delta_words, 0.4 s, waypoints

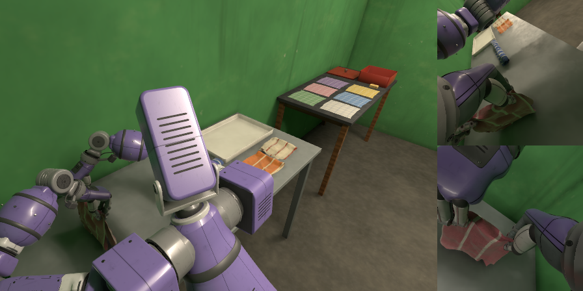R -470 706 676, -5 100 -8, -65 -9 -76, 0, tips 15 36 124, 21 50 125, 4 48 125, -13 47 122. L -365 706 597, -6 100 -7, -65 -10 -75, 0, tips 15 -38 125, 22 -53 126, 3 -51 126, -12 -48 123. Base. Camera 1702, 3 56 83, 100 -5 0

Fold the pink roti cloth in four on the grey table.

R right 21 down 16 away 24 tipnear 3 tipleft 2t505534484i498480490m501491495r500500500 L right 21 down 16 away 24 tipnear 2 tipleft 2t505464482i498521490m502512494r500501499 B501500500
